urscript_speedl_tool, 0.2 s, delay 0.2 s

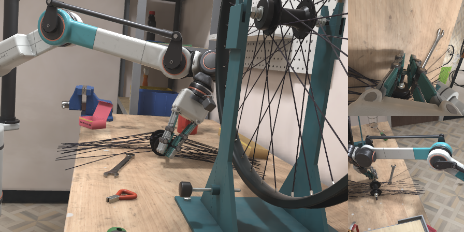R 6 231 935, -41 88 -25, -89 -45 -12, 14. Camera 275, 1 15 99, 100 -10 0

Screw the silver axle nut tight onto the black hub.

speedl(in_tool([-0.004, 0.003, -0.003, -0.03, 0.01, -0.01]), a=5)
rq_move(193)
